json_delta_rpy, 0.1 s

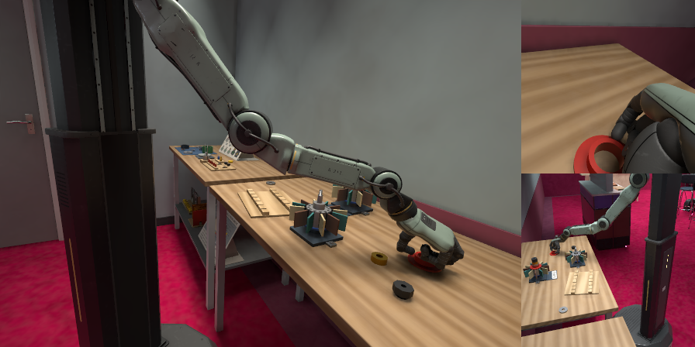R 750 305 13, 5 33 -94, 100 -9 2, 30, tips 22 22 129, 22 90 132, 8 52 90, -13 48 79. Base. Camera 624 -440 372, -45 86 -24, 88 47 6

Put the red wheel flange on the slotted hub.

{"arm": {"position": {"x": 0.1, "y": 0.1, "z": -2.3}}}
